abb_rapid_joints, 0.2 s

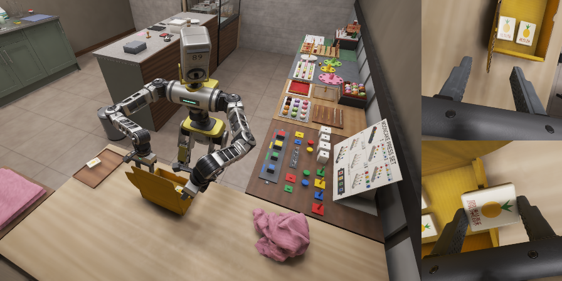R joints 84 22 -79 92 73 -95 70, 496 -62 964, 20 -1 -98, -4 -100 1, 63. L joints 89 30 -56 51 91 -107 -68, 575 217 1086, -1 -42 -91, -100 3 -1, 50. Torso joints 402. Base. Camera 957 467 1780, -67 -27 -69, -38 93 0
T_ROB_R: MoveAbsJ [83.7,22.3,-79.3,92.1,73.1,-94.8,69.5], vmax, fine, tool0;
T_ROB_R: g_MoveTo 63.4;
T_ROB_L: MoveAbsJ [88.8,29.9,-55.7,50.9,91.4,-106.8,-67.6], vmax, fine, tool0;
T_ROB_L: g_MoveTo 50.3;
Set_torso [402.1];
Set_base [0.0,0.0,0.0];

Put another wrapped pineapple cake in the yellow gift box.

T_ROB_R: MoveAbsJ [84.3,11.6,-80.3,81.7,71.7,-93.8,70.1], vmax, fine, tool0;
T_ROB_R: g_MoveTo 60.5;
T_ROB_L: MoveAbsJ [88.7,30.0,-55.6,51.1,91.4,-106.7,-67.6], vmax, fine, tool0;
Set_base [-0.1,0.0,0.0];
